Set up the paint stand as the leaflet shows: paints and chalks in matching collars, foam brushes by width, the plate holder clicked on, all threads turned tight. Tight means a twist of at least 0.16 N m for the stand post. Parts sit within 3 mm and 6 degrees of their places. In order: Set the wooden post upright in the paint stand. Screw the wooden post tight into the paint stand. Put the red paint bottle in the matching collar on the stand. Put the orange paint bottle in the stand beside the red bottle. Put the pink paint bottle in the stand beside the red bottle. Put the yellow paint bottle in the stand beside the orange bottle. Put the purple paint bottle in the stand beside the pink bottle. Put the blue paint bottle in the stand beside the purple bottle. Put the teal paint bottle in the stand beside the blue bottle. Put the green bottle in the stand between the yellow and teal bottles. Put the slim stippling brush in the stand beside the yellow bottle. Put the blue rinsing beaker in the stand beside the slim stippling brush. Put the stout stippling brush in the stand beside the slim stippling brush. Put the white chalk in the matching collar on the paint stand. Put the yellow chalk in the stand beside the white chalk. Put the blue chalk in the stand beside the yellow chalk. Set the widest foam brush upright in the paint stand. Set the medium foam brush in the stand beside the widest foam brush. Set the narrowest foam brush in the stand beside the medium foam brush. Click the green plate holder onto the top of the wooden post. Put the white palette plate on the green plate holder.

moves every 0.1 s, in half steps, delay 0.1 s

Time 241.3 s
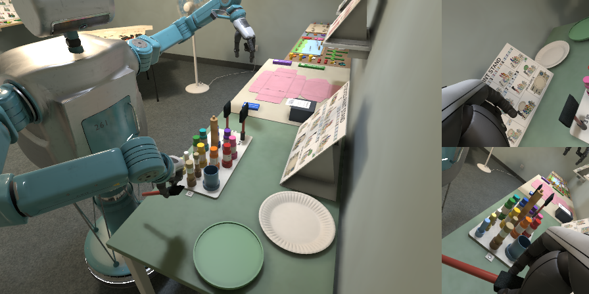C538 R466624371495600502542501591011t515528624i516562625m507545562e398576315 L524584505500600500437500577045t515494625i516412626m506457574e457570557

R536454587489500471500
R534454588488500472500
R534454588488500472500
R536454587488500469500
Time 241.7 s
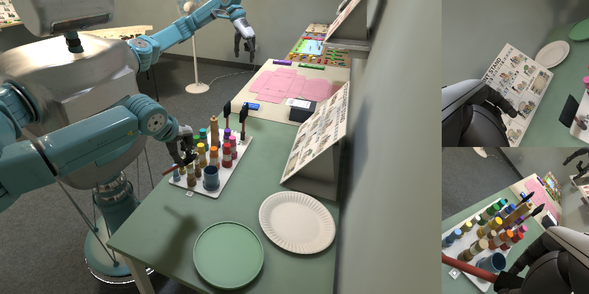C538 R475614390516598492542500591011t515528624i516562625m507545562e408568321 L524584505500600500437500577045t515494625i516412626m506457574e456569557

R536454587488498469500e552452550
R534456588488498472500e554448560
R537456588488500472500
R537454588488500469500
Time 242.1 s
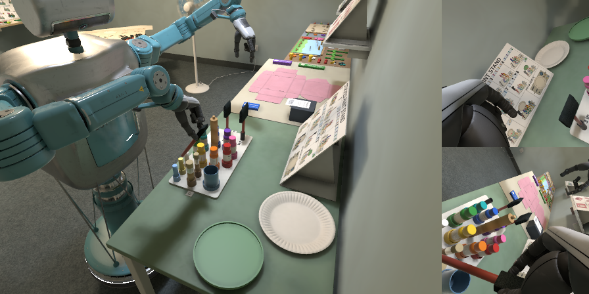C538 R484604409536592483541500591011t515528624i516562625m507545562e420558333 L524584505500600500437500577045t515494625i516412626m506457574e457569557

R536454587488500469500
R536456587487500471500
R536456587487500471500
R537456588488500472500e530466590
